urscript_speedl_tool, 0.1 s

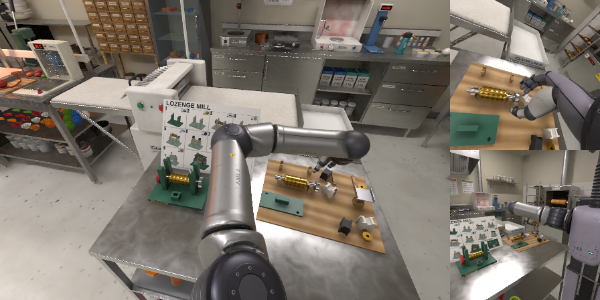R 311 479 482, -30 95 14, 69 11 72, 38, tips 13 14 104, 20 64 105, 5 64 105, -8 34 56. Base. Head -78 40. Camera 663, 0 64 76, 100 0 0

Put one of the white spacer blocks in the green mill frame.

speedl(in_tool([-0.164, 0.152, -0.036, -0.25, 0.33, 0.17]), a=5)
rq_move(135)
set_thumb([0.000, 0.000, 0.000])
set_index([0.000, 0.000, 0.000])
set_middle([0.000, 0.000, 0.000])
set_ring([0.000, 0.000, 0.000])
set_base([0.000, 0.000, 0.00])
set_head([0.00, 0.00])
